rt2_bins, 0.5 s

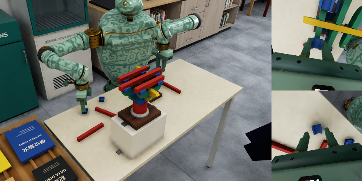R 509 -403 844, -1 0 -100, -94 35 0, 45. L 524 27 996, 0 0 -100, -95 -32 0, 28. Base. Camera 1509 -569 1642, -74 34 -57, 40 92 3

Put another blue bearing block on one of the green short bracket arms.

0 127 129 106 128 128 126 150 128 127 120 128 126 129 212 128 128 128
